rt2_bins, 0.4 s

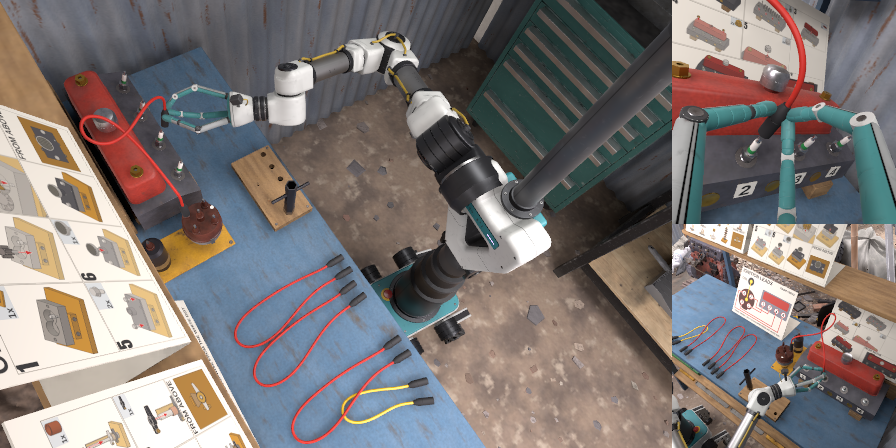R 577 -593 219, 92 -38 -6, -38 -91 -17, 9, tips 0 -16 199, 4 7 196, -4 8 197. Camera 664 140 1218, -29 -28 -91, -87 47 13

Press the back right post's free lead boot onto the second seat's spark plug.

0 131 128 123 110 118 147 223 128 130 127 125 127 126 131 127 126
